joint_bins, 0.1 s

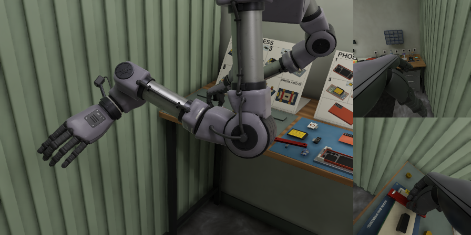R joints -35 14 92 -16 -24 41, 239 -390 910, 0 -3 -100, 96 -29 1, 4, tips 14 37 124, 21 55 125, 5 58 125, -12 42 58, -28 39 52. L joints -17 15 126 140 76 -78, 413 364 1132, 59 17 -78, -6 -96 -26, 96, tips 15 12 123, 26 -105 124, 5 -106 125, -16 -106 122, -40 -102 103. Torso joints 740. Base. Camera -144 999 1630, 33 -82 -47, -93 -37 -1

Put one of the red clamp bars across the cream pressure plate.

128 128 128 128 128 128 37 129 127 128 128 128 128 128 128 128 128 128 128 128 128 129 128 128 128 128 128 128 255 128 128 128 128 128 128 128 128 128 128 128 128 128 128 128 128 128 128 128
